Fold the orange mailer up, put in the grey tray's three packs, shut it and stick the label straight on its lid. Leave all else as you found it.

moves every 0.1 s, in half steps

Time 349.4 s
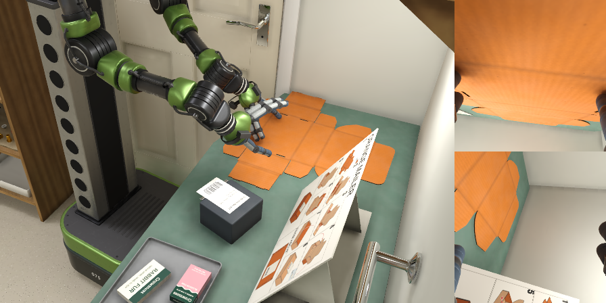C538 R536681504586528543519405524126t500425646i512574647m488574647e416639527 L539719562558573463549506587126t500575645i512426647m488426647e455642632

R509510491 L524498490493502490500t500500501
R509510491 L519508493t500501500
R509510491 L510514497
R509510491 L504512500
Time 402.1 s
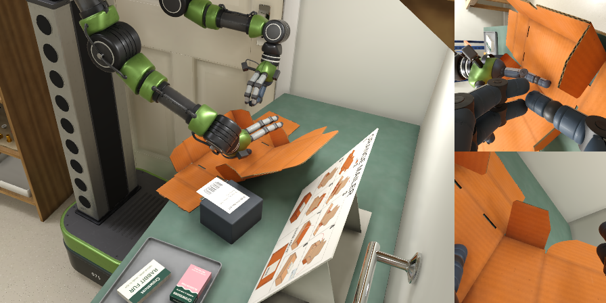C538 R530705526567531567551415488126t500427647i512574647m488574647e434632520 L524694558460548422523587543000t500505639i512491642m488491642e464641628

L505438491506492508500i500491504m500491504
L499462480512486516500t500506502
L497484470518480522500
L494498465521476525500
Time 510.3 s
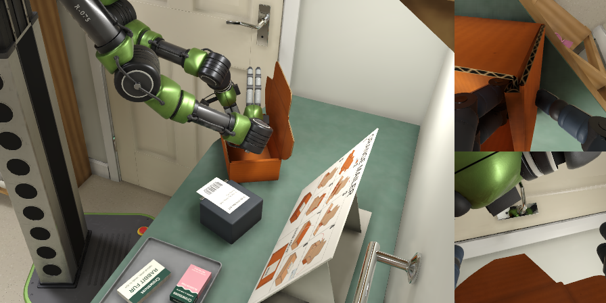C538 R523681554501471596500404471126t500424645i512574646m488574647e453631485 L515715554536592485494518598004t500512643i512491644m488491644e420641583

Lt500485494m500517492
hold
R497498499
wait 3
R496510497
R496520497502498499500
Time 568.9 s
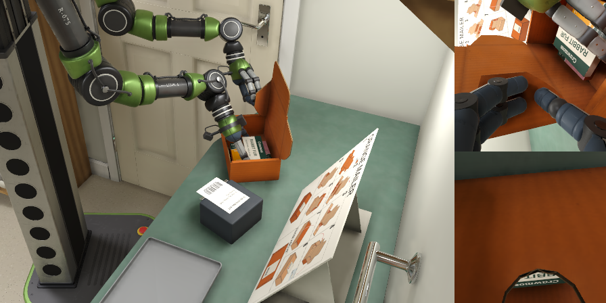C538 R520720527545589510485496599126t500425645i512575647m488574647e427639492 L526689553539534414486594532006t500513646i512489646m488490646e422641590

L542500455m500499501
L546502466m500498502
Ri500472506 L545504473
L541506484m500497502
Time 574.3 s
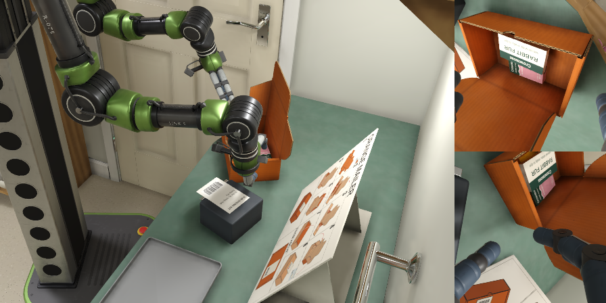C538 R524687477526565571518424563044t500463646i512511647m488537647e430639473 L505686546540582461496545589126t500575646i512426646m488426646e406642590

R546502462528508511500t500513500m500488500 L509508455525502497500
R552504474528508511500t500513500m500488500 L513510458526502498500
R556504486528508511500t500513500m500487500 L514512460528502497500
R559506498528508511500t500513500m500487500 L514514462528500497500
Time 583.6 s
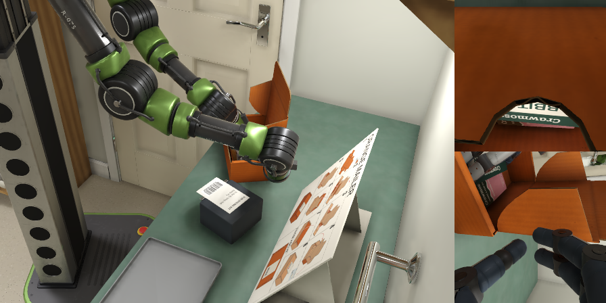C538 R539688493515534593505406534006t500488646i512511646m488511646e451631468 L523720526545589497499504600126t500576646i512425647m488426646e440631561

Li500529507
R501500502
hold
Lt500480505
R502502504 Li500529506
hold
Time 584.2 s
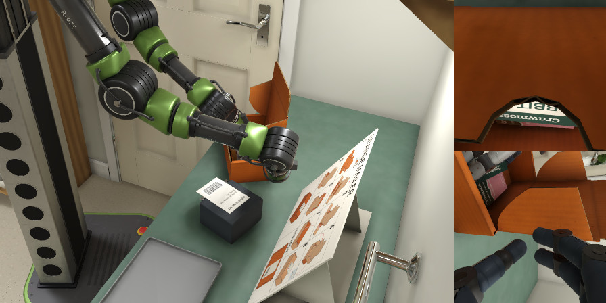C538 R539688492515534593505406534006t500488646i512511646m488511646e451631468 L523720526545589497499504600126t500574646i512426647m488426646e440631561

hold
Lt500482505
hold
Lt500483505
R500498500t500496499i500504500m500504500 L495524509
R494490492t500487499i500513500m500513500 L495506509
R487480482t500480500i500520500m500521500 L493484508t500484505i500526505
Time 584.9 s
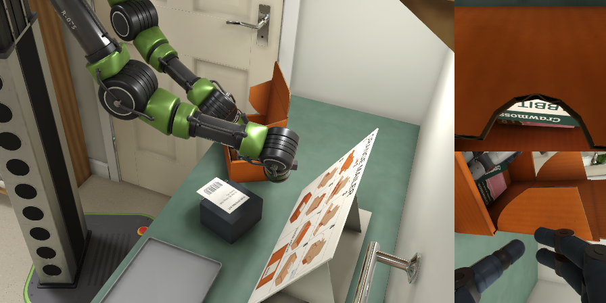C538 R539688492515534593505406534013t500484645i512515646m488514646e451631468 L523719526545589497499504600126t500572646i512429648m488426646e440632561

R480472474t500474500i500524500m500524500 L492460506t500486505i500524505
R476468474i500520500m500520500 L488438504t500493502i500516503
R473466473m500512500 L487422500t500495502i500512503
R474468475i500506500 L483426502t500496502i500509503
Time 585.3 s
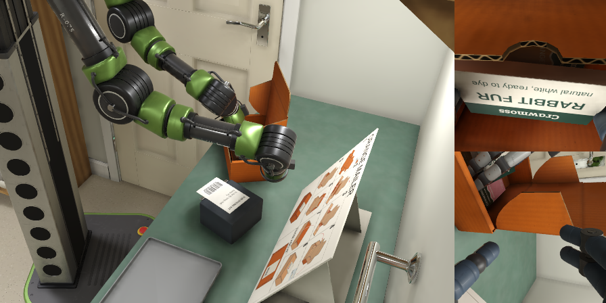C538 R536683487515534593505406534062t500460645i512538647m488538646e447633467 L522711527544590497499504600118t500567648i512438650m488426646e435635565

R483478484 L489448501t500497501i500507502
R492488493 Lt500498501i500505502
Lt500498501i500503502
Lt500499500i500501501
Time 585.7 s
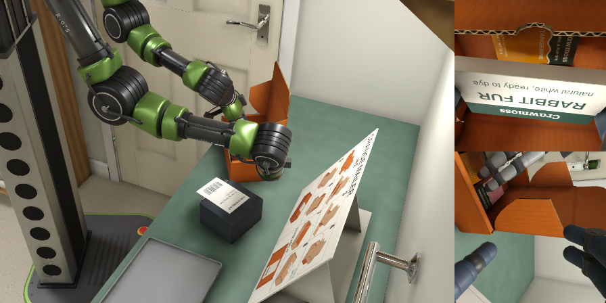C538 R534680485515534593505406534065t500458645i512540647m488540646e445634467 L520704527544590497499504600122t500570648i512436650m488426646e433636567

Lt500499500i500500501
Lt500501500i500499500
Lt500501500i500497499
L495498503t500504498i500493497
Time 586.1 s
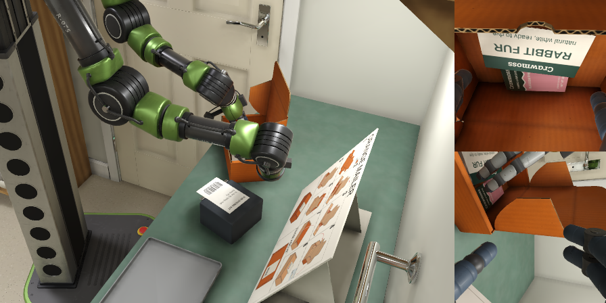C538 R534680485515534593505406534065t500458645i512540647m488540646e445634467 L520704527544590497499504600124t500571648i512434650m488426646e433636567

R495498503 L493498504t500504498i500492497
hold
hold
L497498504
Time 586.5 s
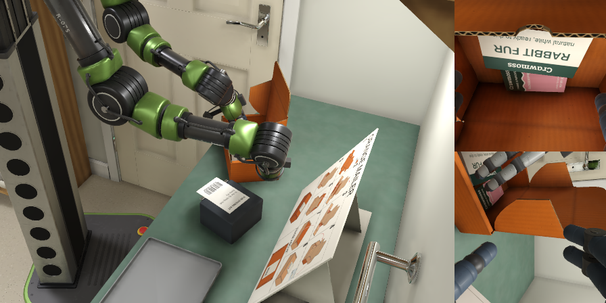C538 R534680485515534593505406534065t500458645i512540647m488540646e445634467 L520704527544590497499504600126t500574646i512427647m488426646e432636567

hold
hold
R497502499 L495490503t500496499i500504499m500505500
R497504499 L491480500t500489500i500511499m500512500
R497506499 L488472499t500488500m500512500
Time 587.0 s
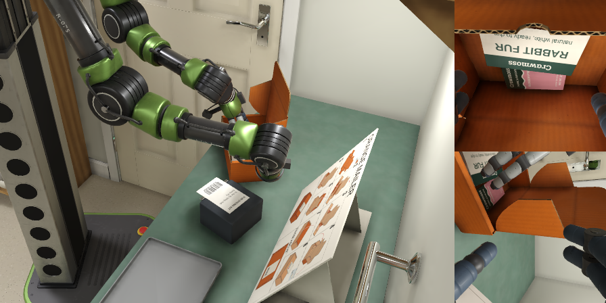C538 R534681485515534593505406534065t500458645i512540647m488540646e445634467 L519703527544590497499504600122t500570646i512432647m488431647e431636568

R497506499 L487470500498500501500t500488500i500511500m500511500
R497506499 L487470502494500501500t500489500i500512500m500511500
R497506499 L488470504487500502500t500489500i500512500m500512500
R497506499 L489470505483500502500t500489500i500511500m500511500
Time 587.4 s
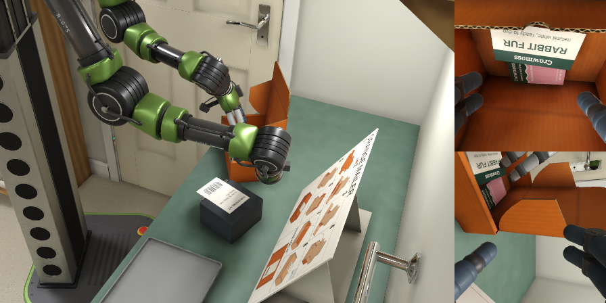C538 R533682484515534593505406534065t500458645i512540647m488540646e445634466 L517697527543590493499509600090t500554646i512448647m488447647e429637570

R497506499 L487470506479500502500t500489500i500512500m500511500
R497506499 L488470508477500503500t500489500i500512500m500512500
R496504500 L487472511477500503500t500489500i500512500m500512500
R486494503498508501500 L487472511477500503500t500489500i500512500m500512500
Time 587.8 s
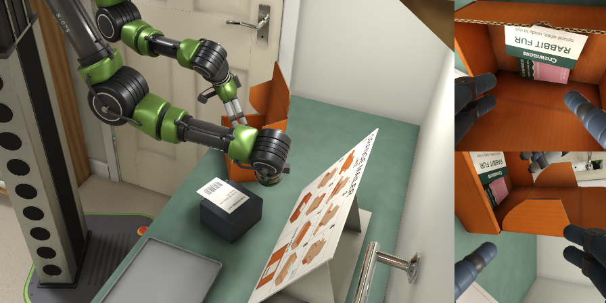C538 R533683484515534593505406534065t500458645i512540647m488540646e445634466 L515692527542589481499522598063t500541646i512461647m488461647e425639575

R471484505496516502500 L487474513477500503500t500488500i500512500m500512500
R458474510496524504500 L487474518477500503500t500488500i500512500m500512500
R453466512496528504500 L485476523479500502500t500488500i500512500m500512500
R453460519496530504500 L484478526479500502500t500487500i500512500m500512500
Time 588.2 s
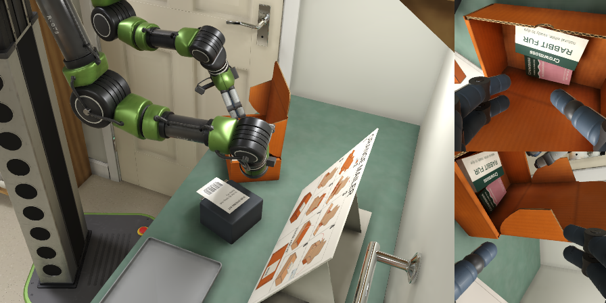C538 R527679485527537589513407535065t500458645i512540647m488540646e434638470 L513688530541586469498535594036t500527646i512474647m488474647e421641580

R458458523495532503500 L486482527477500503500t500487500i500512500m500513500
R466456530493532504500 L487484529477500503500t500487500i500513500m500513500
R473456536494530505500 L490486529477500503500t500493497i500505498m500505498
R480456541496530504500 L488488530477500503500t500496500i500503500m500503500
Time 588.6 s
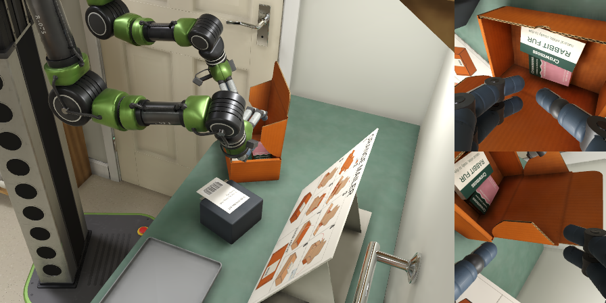C538 R522672489542542580522409536065t500458645i512540647m488540646e421641475 L511685534540581457498548588011t500514645i512486646m488486646e415641585

R484458544496530504500 L488490530477500503500t500494498i500504499m500504499
R488460544496530504500 L486492531479500502500t500488496i500510497m500510497
R491460545496530504500 L487492533478500500500t500499500i500501500m500501500
R494464547495530503500 L489492532479500502500t500495498i500505498m500505498
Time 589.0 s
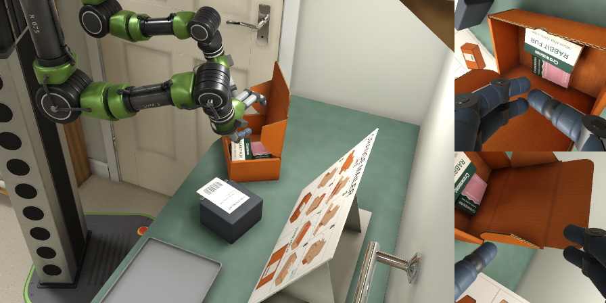C538 R520665497555546570531411534065t500458645i512540647m488540646e412642478 L509684540539575446497559581000t500507643i512491645m488491645e410642588

R498466550495532503500 L489492532477500503500t500506503i500497502m500497502
R503470552495532503500 L491494531477500503500
R508472552496530504500 L489494532477498503500
R511476553496530504500 L492496533477498503500
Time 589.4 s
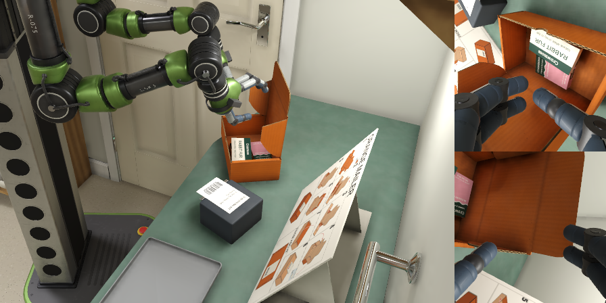C538 R521660505566550556539413530065t500458645i512540647m488540646e409642479 L508682545538567437496570572005t500512645i512489646m488489646e405642590

R513480554496530504500 L492496533479500502500
R515484553496530504500 L492498533479500502500
R520486553496530504500 L494498532479500502500
R523488551495526503500 L495502531477500503500
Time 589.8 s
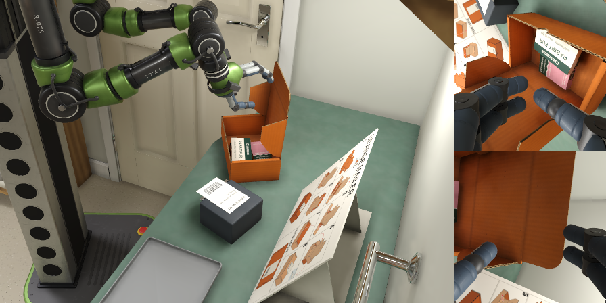C538 R525658514574553542547415525065t500458645i512540647m488540646e411642480 L507682550537559428495579562006t500512646i512489647m488489647e402642590

R525490550496518502500 L499506530477500503500
R526494547498510501500 L504512527479500502500
R529494546 L506518521483500502500
R528496544 L508524512489500501500
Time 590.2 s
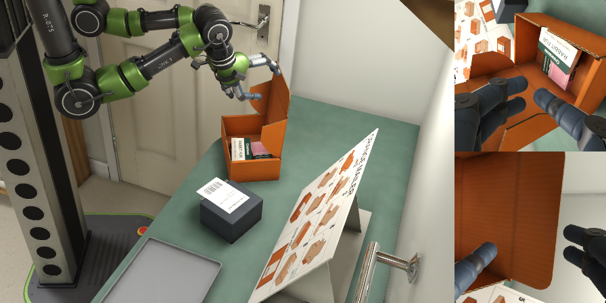C538 R530657523576554536549416523065t500458645i512540647m488540646e418641482 L507684555536550421494586551006t500512646i512489647m488489647e402642590

R528494542500500500500 L506526504493500499500
R519496529 L504528496
L505528491
L504528489
